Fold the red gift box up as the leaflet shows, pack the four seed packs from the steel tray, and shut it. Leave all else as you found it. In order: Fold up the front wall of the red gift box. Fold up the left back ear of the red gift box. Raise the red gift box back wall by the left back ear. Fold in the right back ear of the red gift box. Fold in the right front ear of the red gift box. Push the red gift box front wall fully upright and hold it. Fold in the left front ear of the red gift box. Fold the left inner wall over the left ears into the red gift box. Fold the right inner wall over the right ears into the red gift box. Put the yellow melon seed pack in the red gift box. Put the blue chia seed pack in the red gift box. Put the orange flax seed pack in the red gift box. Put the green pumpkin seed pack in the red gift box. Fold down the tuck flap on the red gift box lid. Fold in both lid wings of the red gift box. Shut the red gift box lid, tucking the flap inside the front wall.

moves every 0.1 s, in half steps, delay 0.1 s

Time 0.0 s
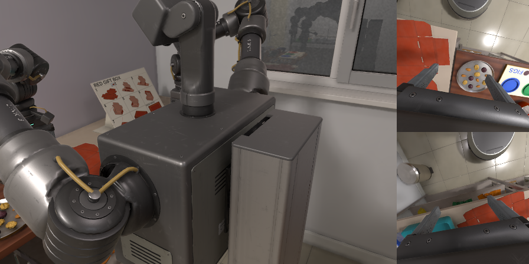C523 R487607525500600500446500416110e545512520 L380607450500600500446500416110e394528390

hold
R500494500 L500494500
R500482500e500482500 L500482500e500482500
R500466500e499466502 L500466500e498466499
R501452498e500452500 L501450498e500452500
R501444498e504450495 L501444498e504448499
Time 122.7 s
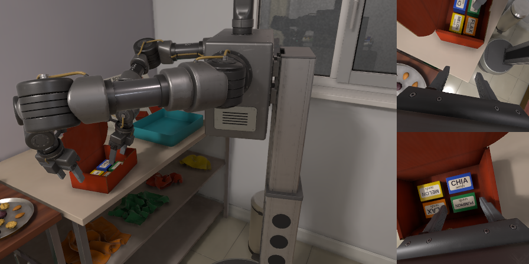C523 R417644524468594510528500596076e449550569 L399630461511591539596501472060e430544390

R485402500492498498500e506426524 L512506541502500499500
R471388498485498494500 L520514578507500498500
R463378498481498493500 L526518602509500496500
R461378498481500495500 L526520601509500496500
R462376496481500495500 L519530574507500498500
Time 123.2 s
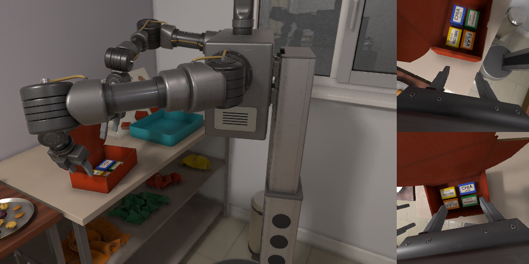C523 R411613524472596498527510596076e452528578 L403633480513589544596500472060e426549400

R462376496481498495500 L510540538
R455378498481498495500 L505530512502500499500
R446390502479498494500
R424426514479498494500
R411462523481498495500 L499500502
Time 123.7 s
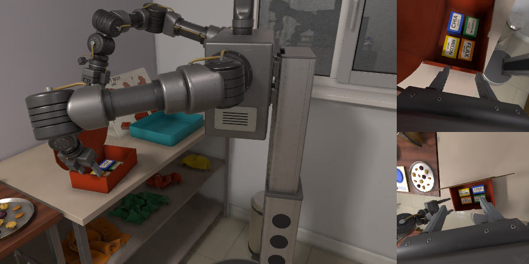C523 R400586523476595482526525593076e456517582 L405639485514588546596500472060e425554403

R435490519488500497500
hold
R498502499499500502500
hold
hold
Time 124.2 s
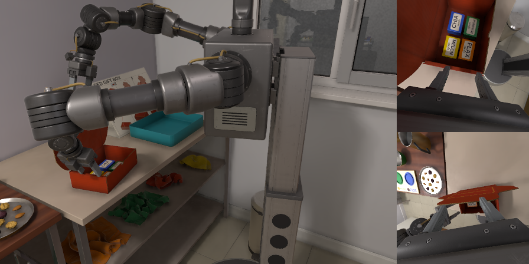C523 R389583526478594474526531591076e455517578 L405639485514588546596500472060e425554403

hold
hold
R498504499
hold
hold
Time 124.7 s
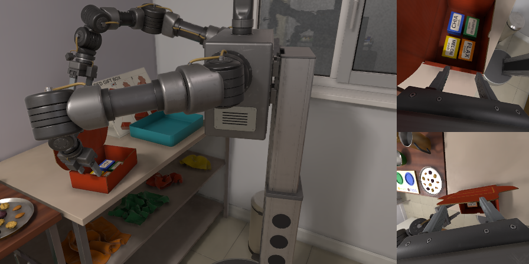C523 R389584526478594475526531591076e455517579 L405639485514588546596500472060e425554403

R500500500
hold
hold
R500510500 L500512500
R502520501 L501522498
R506524500 L502524499
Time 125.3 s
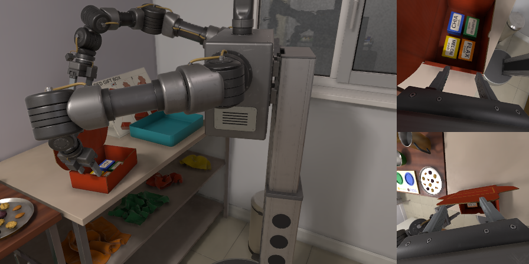C523 R389584526478594475526531591076e455518579 L405640485514588546596500472060e425554404

R509520498 L500520500
R518518495 L499518502
R523522492e502504515 L500520500
R525526492e502508517 L500522500
R525530492e502514521
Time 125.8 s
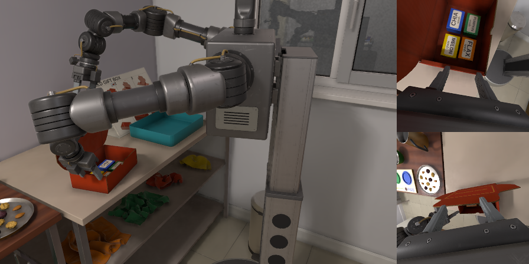C523 R393587525477594475526530592076e455519581 L405643485513588546596500472060e425556404

R527538491
R529548491
R527558493
R520564495
R511556497
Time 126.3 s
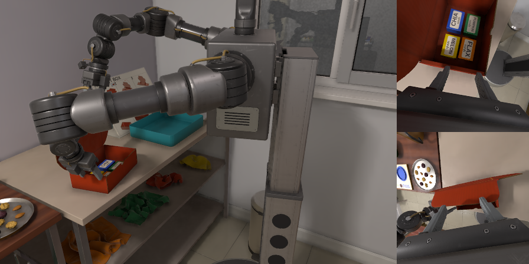C523 R402594523478595476527529592076e455524586 L405643485514587547596500472060e425557404

R505554497
R496548501
R491544502
R484538504
R480532505
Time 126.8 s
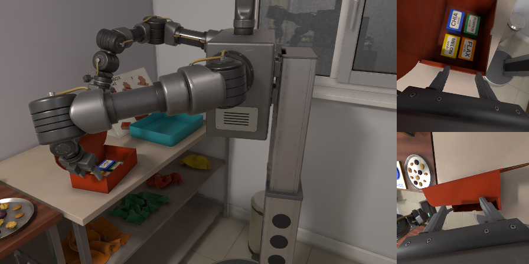C523 R403605522478594475526530591076e454530587 L405643485514587547596500472060e425557404

R473530507
R480526505500496500500
R518512497503472505500
R558498493506446510460 L499518498
R572494518506430514460 L499500498
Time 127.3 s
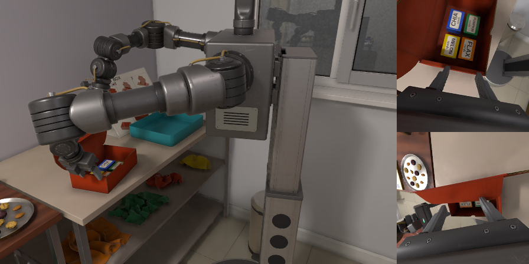C523 R402610523479594475520530593076e454533587 L405643485514587547596500472060e425557404

R562498552508428515460e535478576 L497476497496500501470
R553500581508428515463 L478438488491500502500
R549498592508426515500 L458408472485500502500
R538502595509426513500 L437402464483500502500
R518502594509428513500 L423410464483500502500
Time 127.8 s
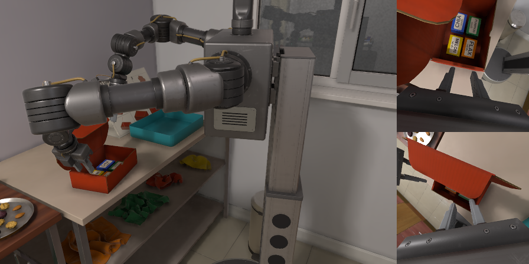C523 R418609538485594469451520585030e465528609 L399630481513591540596499472030e424544405

R483508586509430513500 L413418464483500502500
R454514583508428515500 L411424467484500500500
R438516583508428515500 L423450485489500501500
R437514578506432514500 L443480503
R443508555506456510500 L469500508
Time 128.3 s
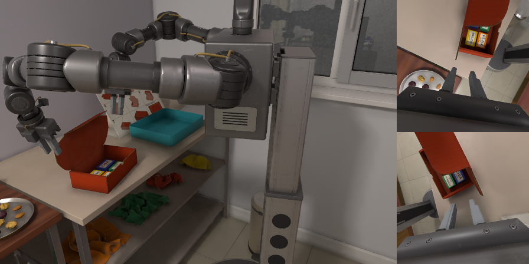C523 R412611558492595468411508546030e468527613 L380612474512595530596496472030e422531417

R450502530 L487502503498500499500
R471500509
R490500499
hold
hold
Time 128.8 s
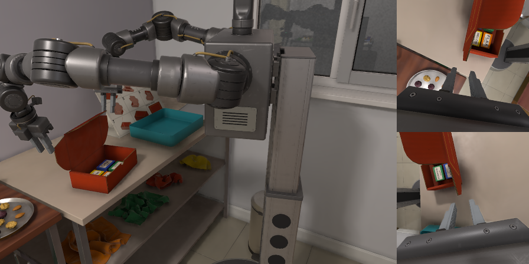C523 R402612566494595469404503528030e464526606 L376612475512595529596496472030e421531424

hold
hold
hold
R501498498
hold
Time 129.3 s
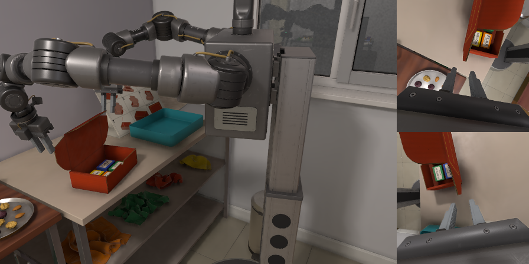C523 R402612566494595469404503528030e464526606 L376612475512595529596496472030e421531424

hold
hold
R503510482499504502500 L508510517501500502500
R502520463501510502500 L514520533501502504500
R496526453 L517526544
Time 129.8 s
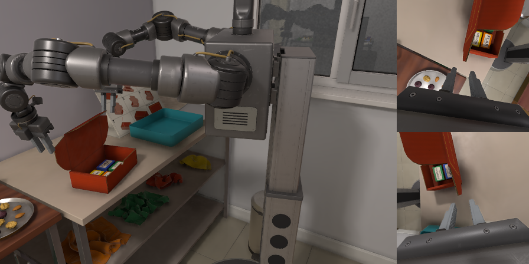C523 R402613564493595469405502530030e463528606 L377613477511595529596497472030e421533424

R489524458499504502470 L513524543502500501470
R493518473500500500500e487508480 L507518527
R496508491e494500490 L502508509500500500500
Re499492496
hold
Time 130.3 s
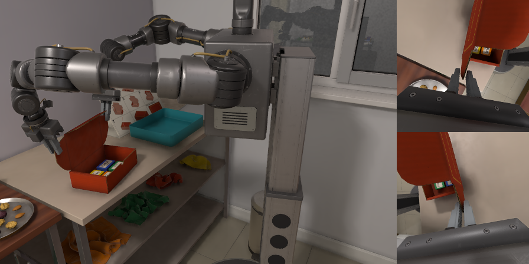C523 R401618557492595470405502532002e461529602 L379618484511595530596498472003e421535427

L502498501
R502500501499504502500 L504498501500496500500
R507498496499524502500 L513500497500474500500
R515498492501544502500 L526498495500448500500
R518498486501556502500 L535500493500434500500
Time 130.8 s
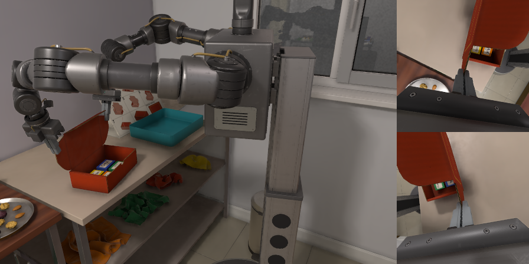C523 R401618557490595471408502538001e461529604 L380618484508595530598499479002e421536423

R519500482501558504500 L536500495501434502500
R518500480501560504500 L535500501503434503500
R518502480500560506500 L536502506503432503500e507506469
R516504479500558506500 L535502510503432503500e503504490
R517504478500558508500 L537504510505432504500
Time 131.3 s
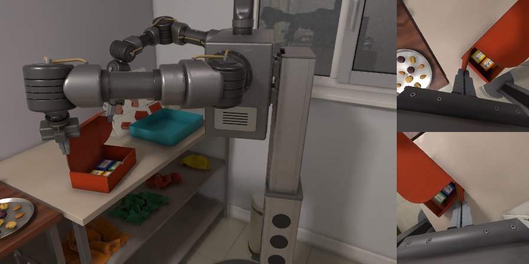C523 R406618552473595482439498579001e464531608 L388618483485594530593503537002e423540408

R515506475500558508500 L534506513507432506500
R514506473497558510500 L533506515509432507500
R514510473497558512500 L531508517509436507500
R514510473496560514500 L530510519511434507500e490478568
R512512472494560515500e468498427 L527510522512436509500e492450591
